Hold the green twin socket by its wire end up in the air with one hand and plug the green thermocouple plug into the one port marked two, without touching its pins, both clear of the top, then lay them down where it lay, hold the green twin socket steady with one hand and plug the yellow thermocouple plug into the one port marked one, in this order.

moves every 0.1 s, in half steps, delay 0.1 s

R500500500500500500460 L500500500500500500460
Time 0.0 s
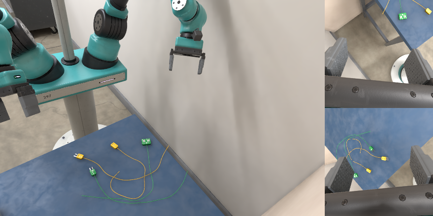C544 R422612345535578448410544506094 L534610412496576435401504511094

R502500499498496501460 L499502498498500501500
R506502500493490504460 L496502493496500501500
R516504499484474510461 L489506485491498503500
R528506495475454515500 L480512473483494506500
R534510495473446513500 L478518465484490503500
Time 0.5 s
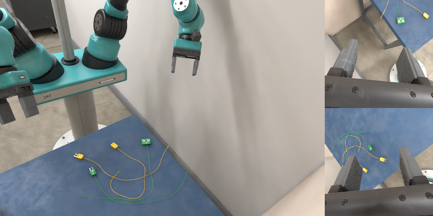C544 R424612344539575447409539489058 L532611409495572431401503510061

R535512497473446509500 L477520463489488499500
R531510498475446506500 L475522464491488497500
R527510499480452503500 L477522468496488493500
R523510499481460500500 L479522469502486487500
R518508498482464498500 L480520471503486484500
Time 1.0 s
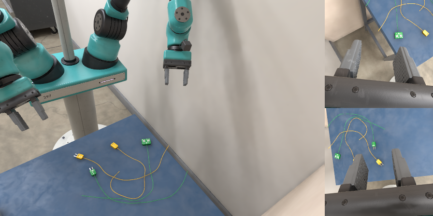C544 R433616344559567454424525440042 L525617400506567426400507498054

R518508498482466496500 L482522470506486485500
R521510499480462496500 L478526467508486485500
R523514501475454494500 L475534462513484483500
R526518502472448492500 L473538458518482484500
R526520502472442492500 L475542458523482488500
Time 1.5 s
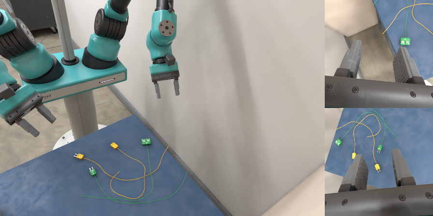C544 R439619344576556468454511412042 L519625391527570434404523485054

R528522501474436492500 L476546460528482495500
R526524502473434490500 L476548460532484502500
R526524502476434491500 L475550458535486509500
R524526502476432491500 L477556457537488515500
R523528501477430493500 L478560459537492523500
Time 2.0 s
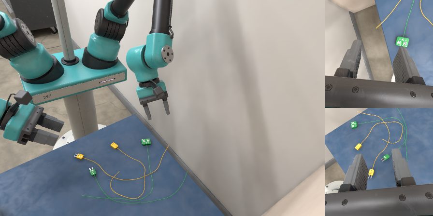C544 R446625344589545507514488402042 L513638379535586463407529479054

R521530499477430495500 L476560460536494532500
R523532501480426496500 L477558463534496537500
R523534501480422498500 L480554467528498539500
R523536499479418501500 L485540475518498530500
R522538497480416504500 L494522487508500516500
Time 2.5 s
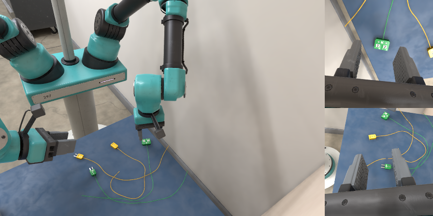C544 R452633344567549556573469439042 L506653369507600493402506480054

R523538494484418510500 L499506496503500508500
R525540494486418515500
R525540494490418520500 L500500500
R527542493492418526500
R527542493493426530500
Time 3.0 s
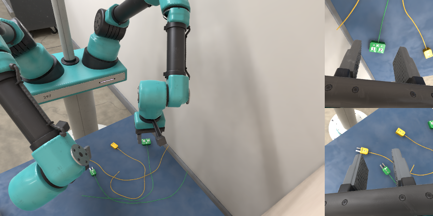C544 R458644342504562579596477513042 L506655368502600496402501480054

R525538494496434531500
R520528496498452526500
R514518497498472518500
R506510500499486509500
R503504501
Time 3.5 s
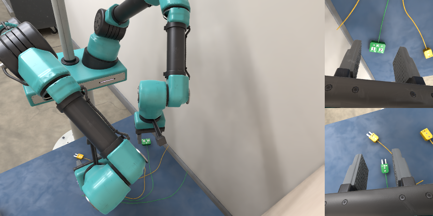C544 R463651340456559567583499556042 L506655368502600496402501480054

hold
hold
R501504502500500500483 L500506500500500500487
R501512502501500502500 L500512500
R503526501 L500526500503500501500
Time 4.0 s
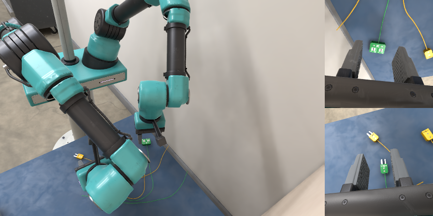C544 R463652341454559567582499557033 L506656368502600496402501480046

R503536501503500501500 L498538501503498503500
R503538501503500503500 L498540501503498503500
R503534501503502503500 L500536500504498501500
R502526499 L500528500
R499518498 L498520501503500501500
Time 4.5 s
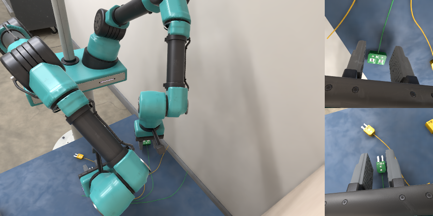C544 R464661341454556568583500556025 L506665368501600499402501479041

R500508500 L500510500
R500506500 L500506500
hold
hold
R500500500500500500483 L500500500500500500481
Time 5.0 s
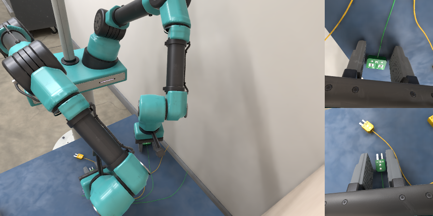C544 R464663341454556568583500556025 L506667369500600500402500479041

hold
hold
hold
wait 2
R500494500 L500496500
R501488502499502498500 L500488500500498500500
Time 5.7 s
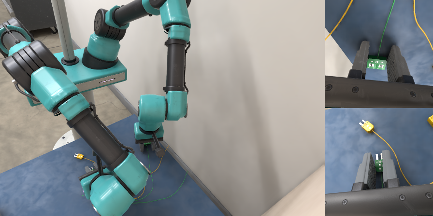C544 R464663341454556568583500556015 L506667369500600500402500479032

R504478507499510490500 L502478499497488499500
R509472514498524482500 L504470499497476499500
R517472526499546473500 L504470499497460499500
R526478533502564468500 L504478501498446501500
R533478535505578471500 L505480503501438502500
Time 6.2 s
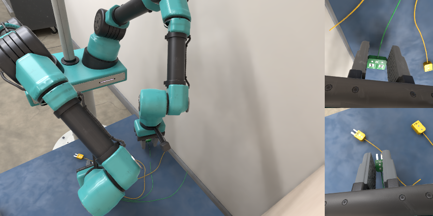C544 R466658344475561575591489540015 L506661368501600498408500461032

R537480536509586478500 L507480502501436502500
R537480536512588485500 L505482503500436500500
R537480536515590493500 L503482503500436500500
R539478533519590500500 L501482504501436502500
R538480532521588506500 L502482506501434502500
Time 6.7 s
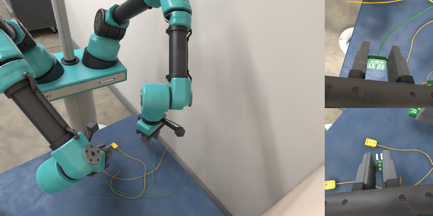C544 R476652355545554571589473464015 L508656369501600499446500416032

R537480530521586512500 L502482506501434502500
R537482530521584518500 L500482506500436500500
R539484527519574519500 L497484505500442500500
R538488525516560518500 L497486505501450502500
R535492518510536511500 L499490504501466502500
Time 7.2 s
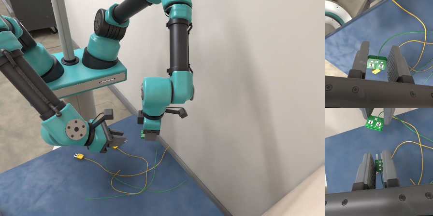C544 R486647363580553529538494408015 L508651370501600500504500400032

R532496513504516505500 L499494503500482500500
R523500507503506501500 L498498501500492500500
R513500502
hold
hold
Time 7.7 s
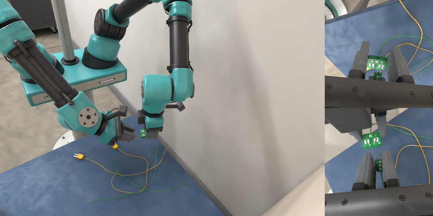C544 R493646366581556518521500402015 L507650371500600500521500402032

hold
R501500502
R503498501
R505498503
R507496502498498501500
R509496503
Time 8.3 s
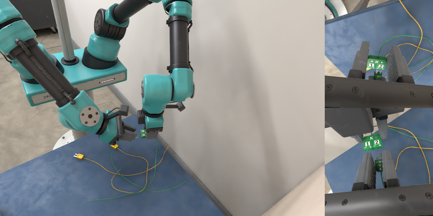C544 R494646366581556518521500402015 L507650371500600500521500402032

R509498503
R509500503
R509500501
R509500501
R509500501
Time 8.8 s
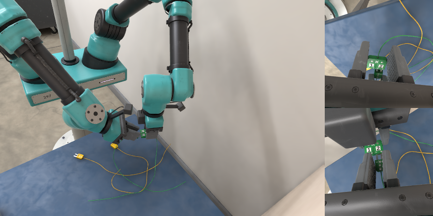C544 R497646367581556518522500402015 L507650371500600500521500402032

hold
R504500501
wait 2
R505500503
R507500502
R509500503 L497500499
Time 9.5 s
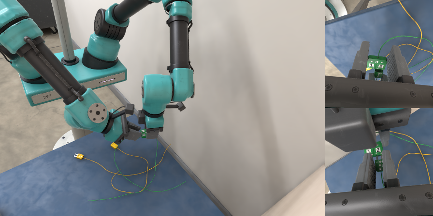C544 R498646367580557518522500402015 L508650371500600500521500402032

R511500503
R516500503
R518500504
R519500506
R516500505
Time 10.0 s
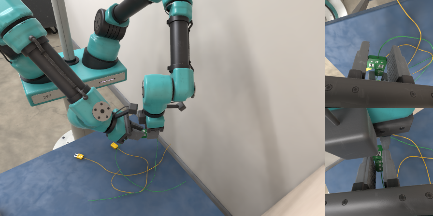C544 R500646368580557518522499402015 L508650371501600500522500402032

R514500504
hold
R508500504
R503500501
R498500501
R493500498
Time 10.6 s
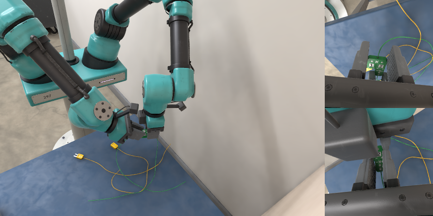C544 R500645368580557518522499402015 L508650371501600500521500402032

R493500498
R494500500
R496500499
hold
hold
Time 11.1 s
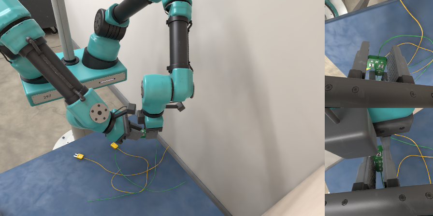C544 R499646367581556518522499402015 L507650371500600500521500402032

R497500499500500500515
hold
R498500501
hold
R497498499
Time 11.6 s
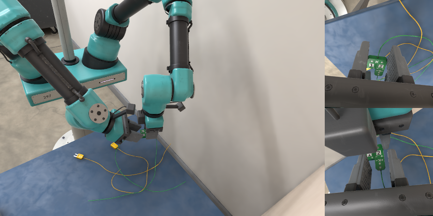C544 R499646367581556518522499402030 L507650371500600500521500402032

R491494499
R480486496500498500500 L500500500500502500500
R466478492500496500500 L500500500500506500500
R460478492495488497512 L501504497499520498500
R460484494486476496500 L503508495499540498500
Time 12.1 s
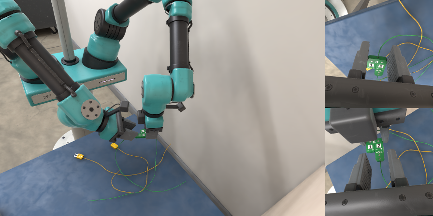C544 R493642366580556520525499403030 L507650371500600500517500401032

R465492495482464496500 L503512495499560498500
R468500498477456495500 L503512495499574498500
R468506498475452496500 L500514494501582496500
R470508498476450498500 L497516492501584496500
R470508498476448498500 L496516493499586496500
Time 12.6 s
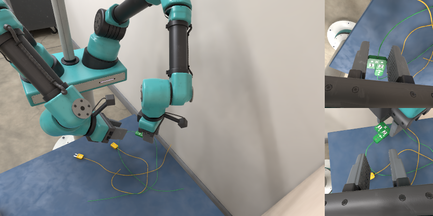C544 R483641365572558538558479422038 L508653369502600499454500411032

R470510498478446497500 L494514496499586496500
R469510496478446499500 L493516498499582498500
R469512496479448501500 L493522498502576499500
R469510496480446503500 L494528500502562499500
R468512494482446504500 L496538499503540501500
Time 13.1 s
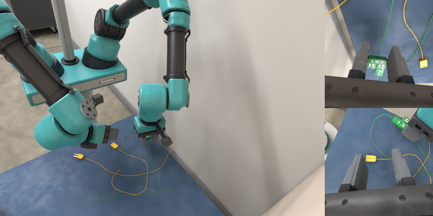C544 R474644364549567556587466465042 L506659368502600497405501468032

R468512494483446506500 L498540501505518503500
R468512494485446507500 L498534501505506503500
R470512493486444509500 L498522501503502501512
R470512491487446513500 L500510500
R470512491490444514500 L502504499
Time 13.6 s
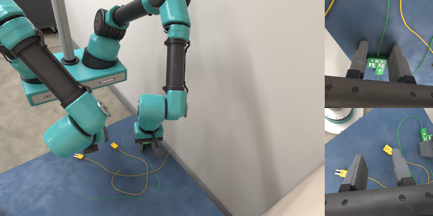C544 R466647362513578561594470519042 L505667368500600500402500481040

R469512489492444515500
R472514491493446517500 L500498500
R473514490494446521500 L500494500
R473512490497446522500 L501486502496500499500
R475512489499448523500 L501476504491500499500
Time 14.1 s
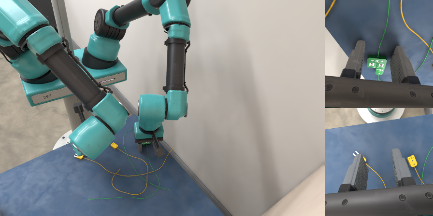C544 R458650358470580552575486565042 L506666368500600500402500481044

R475512489500450525500 L504468511479498501510
R475512489501450529500 L510470522465494503500
R478512491502452531500 L514474529457492504500
R482512489503458528500 L511482528458490506500
R485510492504466524500 L510490522470492504500
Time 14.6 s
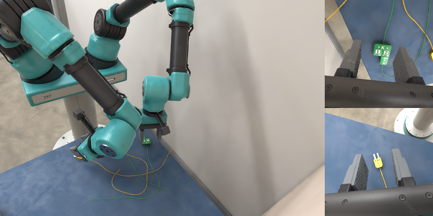C544 R451653355431567529539500592042 L508659373500596472403493477054

R491506497503478516500 L506496513484496501500
R495504497501490508500 L501498504
L499500503498500501500
L500500500
hold
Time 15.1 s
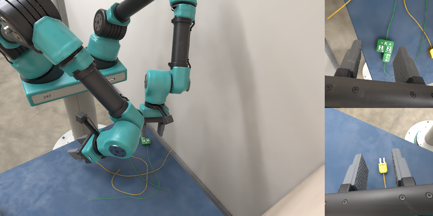C544 R449654354422559520526502597042 L509658376499592461404489475054

hold
R500504500500500500483
R500512500503500501500
R500522500503500503500
R500530500503500503500
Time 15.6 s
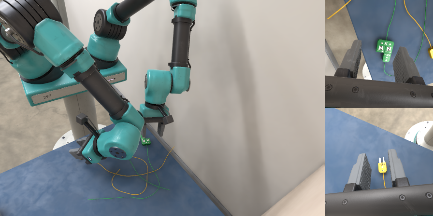C544 R449656354421558521526501597027 L509658376499592461404489475054

R500528500
R500522500501500502500
R500512500501500502500
R500506500
R500502500
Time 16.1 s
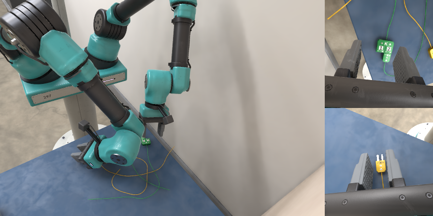C544 R449662354420556521526500597025 L509658376499592461404489475054

R500502500500500500483
hold
hold
hold
hold
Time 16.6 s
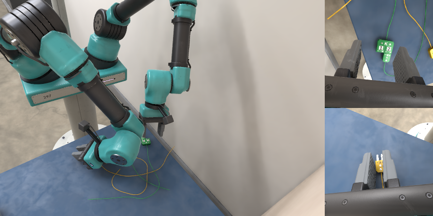C544 R449662354420556521526500597015 L509658376499592461404489475054

hold
R500494500
R500488500499502498500
R501480504495510491500 L500500500502500499500
R503474508492520482500 L499502496504500501500
R504480511485540469500 L494504487516504499500
R508492516483560461500 L491506480530506496500
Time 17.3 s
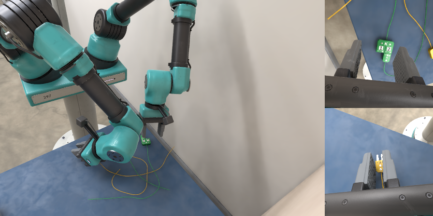C544 R449658355426562525533501594015 L509658375499593462404489475054

R513498521484574459500 L488506470539508495500
R518500523485582461500 L488506470543506496500
R522500522489586466500 L490504478532504496500
R527500523492588471500 L496502489518502496500
R531498523494590477500 L498500494
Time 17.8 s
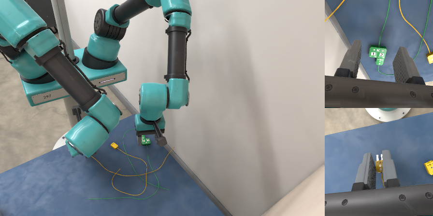C544 R454657361485586548589490545015 L506660369501600495402500479054

R532498521498592482500
R537498521501592485500 L500500500500500500500
R539498521503592489500
R541498520506592492500
R542500520506592494500
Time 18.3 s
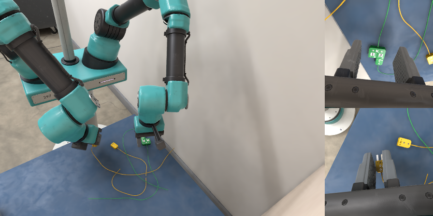C544 R463657367533586539593478471015 L506660368502600497402501479054

R544500519506592498500
R545500521506592500500
R543502521506584500500
R541502520506574498500
R535500518505562496500
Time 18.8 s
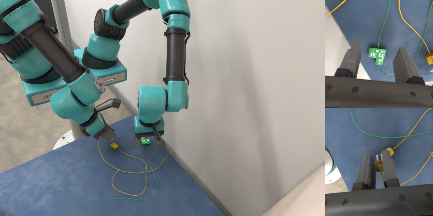C544 R475657372555583505539480410015 L506660368502600497402501479054

R530500513504550494500
R525500513504544492500
R525500513501542491500
R531500517500550487500
R542502524498568482500
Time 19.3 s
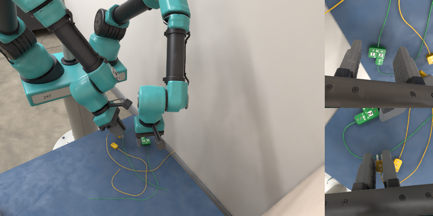C544 R483657376556580480490483402015 L506660368502600497402501479054

R551502533497582478500
R554502537492588475500
R553502539487586475500
R551504540485584473500
R545504533485574475500
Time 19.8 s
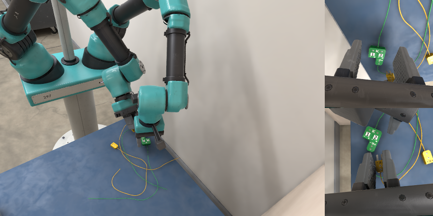C544 R496658385541567438423489437015 L506660368502600497402501479054

R535502518489554480500
R526502502494534487500
R515502493496516493500
R506500492
R501498496500500500500
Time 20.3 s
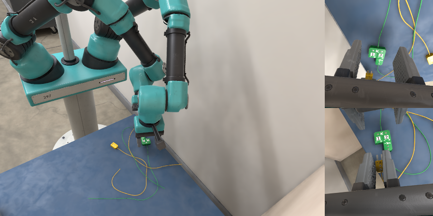C544 R505658389518556419402500478015 L506660368502600497402501479054

hold
hold
R502502499 L500504500500500500487
R501504497 L500512500503498501500
R500506494 L500522500503496503500
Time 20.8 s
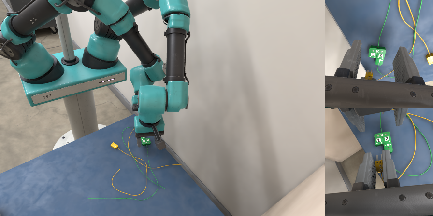C544 R505658388518556419402500478015 L506660368502600496402501479053

R499506492 L500528500503496501500
R501508491502498499500 L501526502503498501500
R501510491 L498522501503498501500
R501512489499498498500 L500514500503498501500
R501510491499498498500 L500508500
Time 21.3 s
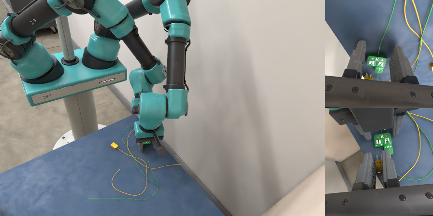C544 R505660386519557420403501477015 L506666369500600499403500476041

R501506496500498500500
R501502497
hold
hold
L500500500500500500481
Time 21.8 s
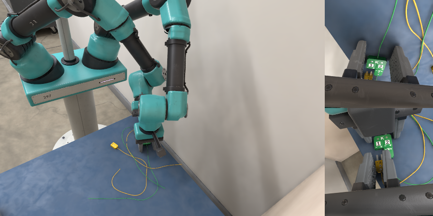C544 R505662385520556420403501476015 L506667369500600500403500476041

hold
hold
hold
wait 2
R499502498
hold
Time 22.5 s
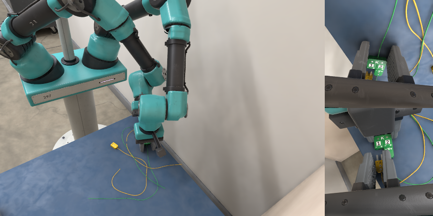C544 R505662385520556420403501476015 L506667369500600500403500476032

R501502496
R501502491500502500500
R501502489
R501500491
R503500491
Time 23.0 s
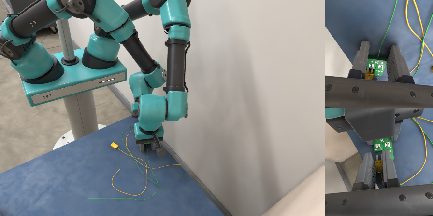C544 R505662383520556420403501477015 L506667369500600500403500476032

R503500489
R501500489
R501500491
R502500493
hold
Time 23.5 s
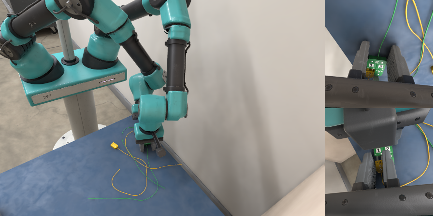C544 R506662381520557420403501477015 L506667368500600500403500476032

R501500496
hold
hold
R501500496497500499510
R501500496497500499506
hold
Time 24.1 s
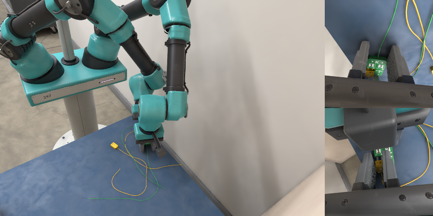C544 R506662380520556420403501477019 L506667368500600499403500476032

hold
R499502498
R500502500
R498500507
R496500514498498501500
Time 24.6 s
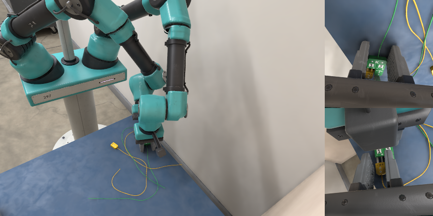C544 R506662381520556419403501477021 L506667368500600500403500476032

R496500514
R497500511
hold
hold
R500500500501500502487
